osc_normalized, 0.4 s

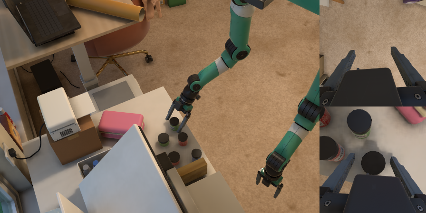R 279 -302 724, 53 -10 -85, -17 -99 0, 80. L 229 200 675, 0 0 -100, 0 -100 0, 80. Base. Camera 953 440 2224, -38 -46 -80, -70 71 -8

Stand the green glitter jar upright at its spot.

[0.003, 0.000, -0.006, 0.000, 0.000, 0.000, 0.00, 0.000, 0.000, 0.000, 0.000, 0.000, 0.000, -1.00, 0.000, 0.000, 0.000]
